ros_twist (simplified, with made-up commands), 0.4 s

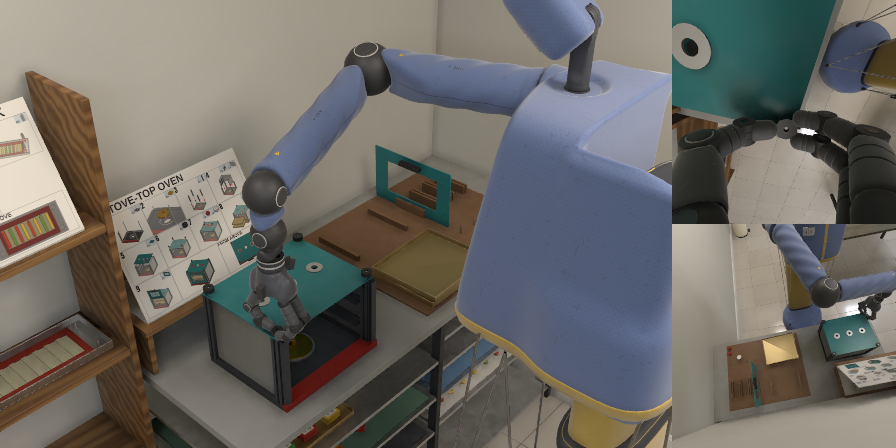R 544 299 224, -1 0 -100, -98 -20 1, 16, tips 0 -19 158, 15 19 161, -15 19 160. Base. Camera -581 1253 1440, 59 -60 -54, -72 -69 -2

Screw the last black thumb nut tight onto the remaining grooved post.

twist: {linear: {x: -0.002, y: -0.004, z: 0.000}, angular: {x: -0.01, y: 0.00, z: -1.85}}
gripper: {position: 0.002}
thumb: {thumb_x: 0.000, thumb_y: 0.000, thumb_z: 0.000}
index: {index_x: 0.000, index_y: 0.000, index_z: 0.000}
middle: {middle_x: 0.000, middle_y: 0.000, middle_z: 0.000}
cmd_vel: {linear: {x: 0.000, y: 0.000}, angular: {z: 0.000}}
